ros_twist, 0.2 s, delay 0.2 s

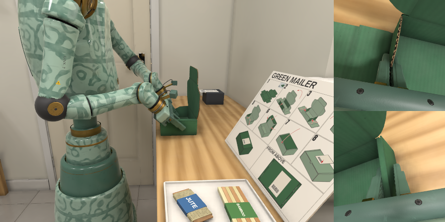R 392 -146 43, 73 8 -68, -13 -96 -25, 18. L 419 72 20, 57 -8 -82, -13 -99 0, 3. Base. Camera 188 -922 346, 17 94 -29, 98 -18 0

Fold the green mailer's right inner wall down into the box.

right_twist: {linear: {x: 0.000, y: 0.002, z: 0.002}, angular: {x: -0.70, y: 0.09, z: 0.00}}
right_gripper: {position: 0.001}
left_twist: {linear: {x: 0.000, y: 0.000, z: 0.000}, angular: {x: 0.00, y: 0.00, z: 0.00}}
left_gripper: {position: 0.004}
cmd_vel: {linear: {x: 0.000, y: 0.000}, angular: {z: 0.00}}
